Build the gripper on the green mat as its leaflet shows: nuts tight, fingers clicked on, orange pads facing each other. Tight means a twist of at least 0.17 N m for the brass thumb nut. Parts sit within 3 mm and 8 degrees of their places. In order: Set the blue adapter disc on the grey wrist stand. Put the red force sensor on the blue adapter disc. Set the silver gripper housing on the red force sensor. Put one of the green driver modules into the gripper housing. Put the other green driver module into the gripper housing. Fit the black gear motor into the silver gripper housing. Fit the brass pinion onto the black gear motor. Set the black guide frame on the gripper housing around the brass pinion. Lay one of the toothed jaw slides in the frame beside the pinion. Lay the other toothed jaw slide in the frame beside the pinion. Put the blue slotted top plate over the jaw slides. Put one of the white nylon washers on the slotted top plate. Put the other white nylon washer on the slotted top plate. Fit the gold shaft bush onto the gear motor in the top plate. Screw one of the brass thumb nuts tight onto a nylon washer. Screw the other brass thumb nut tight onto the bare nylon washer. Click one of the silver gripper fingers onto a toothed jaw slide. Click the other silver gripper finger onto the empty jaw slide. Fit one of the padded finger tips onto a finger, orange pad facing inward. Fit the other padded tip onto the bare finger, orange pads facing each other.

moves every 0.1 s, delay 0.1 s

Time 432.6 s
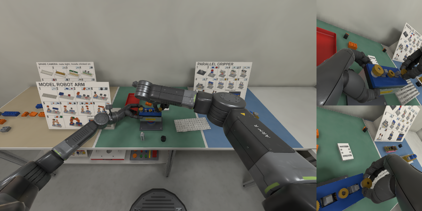C545 R503621363500600500574500567017t513529624i524560625m506561625r490540558l479540553e557571315 L474631363594534500500500400053t515487624i524419626m507419625r490457556l478458551e394608269 E500545

R501498499500497500500t500503500i500499500m500499500l500500501
R501498499500490501500t499500500i500501500m500501500r500499501
R501499499500472501500t499499500i500501500m500501500l500500501
R501499499500456501500t500498500i499502500m500502500
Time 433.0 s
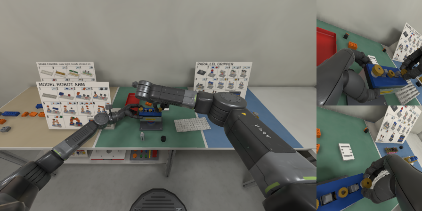C545 R503621363500600500570500571019t513528625i525562626m507562625r490540558l478540553e558570315 L474631363594534500500500400053t515487624i524419626m507419625r490457556l478458551e394608269 E500545

R502499499500447500500t500498500i500502500m500502500e549491495
R502499499500445500500t502503500i499495500m500499500r500501508l501499507
R501499499500444500500i500493500m500499500
R501499499500449501500m500499500e537493490
